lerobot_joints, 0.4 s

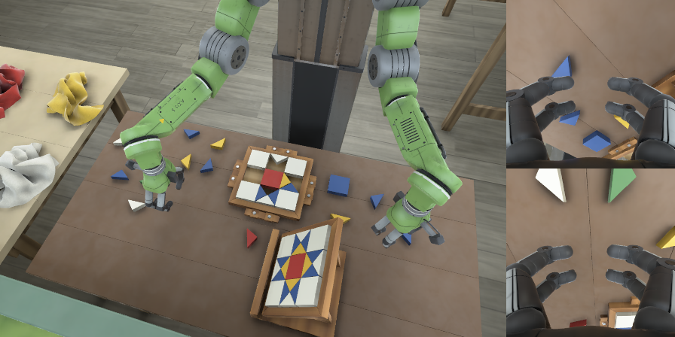R joints 21 -26 55 58 147 106 -53, 403 -315 46, 0 1 -100, -100 3 0, 40, tips 19 -28 131, 18 28 131, -18 28 130, -18 -27 131. L joints 21 -36 52 76 143 112 -104, 352 301 62, 0 0 -100, 69 -72 0, 39, tips 18 28 131, 18 -28 131, -18 -28 130, -18 28 131. Torso joints 841. Base. Camera 776 88 914, -51 -19 -84, -29 96 -4
{"right_j1.pos": 20.5, "right_j2.pos": -26.1, "right_j3.pos": 55.3, "right_j4.pos": 58.3, "right_j5.pos": 147.0, "right_j6.pos": 105.9, "right_j7.pos": -52.6, "right_grip.pos": 32, "right_thumb_x.pos": 18.7, "right_thumb_y.pos": -28.3, "right_thumb_z.pos": 130.8, "right_index_x.pos": 18.4, "right_index_y.pos": 27.7, "right_index_z.pos": 130.6, "right_middle_x.pos": -18.4, "right_middle_y.pos": 27.7, "right_middle_z.pos": 130.5, "right_ring_x.pos": -18.4, "right_ring_y.pos": -27.5, "right_ring_z.pos": 130.9, "left_j1.pos": 21.0, "left_j2.pos": -35.8, "left_j3.pos": 52.1, "left_j4.pos": 75.6, "left_j5.pos": 143.5, "left_j6.pos": 112.0, "left_j7.pos": -103.6, "left_grip.pos": 31, "left_thumb_x.pos": 18.4, "left_thumb_y.pos": 27.5, "left_thumb_z.pos": 130.8, "left_index_x.pos": 18.4, "left_index_y.pos": -27.8, "left_index_z.pos": 130.7, "left_middle_x.pos": -18.4, "left_middle_y.pos": -27.9, "left_middle_z.pos": 130.4, "left_ring_x.pos": -18.4, "left_ring_y.pos": 28.1, "left_ring_z.pos": 130.6, "t1.pos": 841.0, "forward.pos": 0.0, "left.pos": 0.0, "turn_left.pos": 0.0}

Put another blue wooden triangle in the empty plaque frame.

{"right_j1.pos": 37.3, "right_j2.pos": -28.2, "right_j3.pos": 56.6, "right_j4.pos": 58.2, "right_j5.pos": 147.1, "right_j6.pos": 104.7, "right_j7.pos": -70.5, "right_grip.pos": 32, "right_thumb_x.pos": 18.7, "right_thumb_y.pos": -28.3, "right_thumb_z.pos": 130.8, "right_index_x.pos": 18.4, "right_index_y.pos": 27.8, "right_index_z.pos": 130.5, "right_middle_x.pos": -18.4, "right_middle_y.pos": 27.8, "right_middle_z.pos": 130.4, "right_ring_x.pos": -18.4, "right_ring_y.pos": -27.6, "right_ring_z.pos": 130.8, "left_j1.pos": 20.9, "left_j2.pos": -35.7, "left_j3.pos": 52.1, "left_j4.pos": 75.5, "left_j5.pos": 143.4, "left_j6.pos": 112.0, "left_j7.pos": -103.5, "left_grip.pos": 31, "left_thumb_x.pos": 18.4, "left_thumb_y.pos": 27.3, "left_thumb_z.pos": 130.8, "left_index_x.pos": 18.4, "left_index_y.pos": -27.5, "left_index_z.pos": 130.8, "left_middle_x.pos": -18.4, "left_middle_y.pos": -27.4, "left_middle_z.pos": 130.5, "left_ring_x.pos": -18.4, "left_ring_y.pos": 27.7, "left_ring_z.pos": 130.7, "t1.pos": 841.0, "forward.pos": -0.1, "left.pos": 0.0, "turn_left.pos": 0.0}
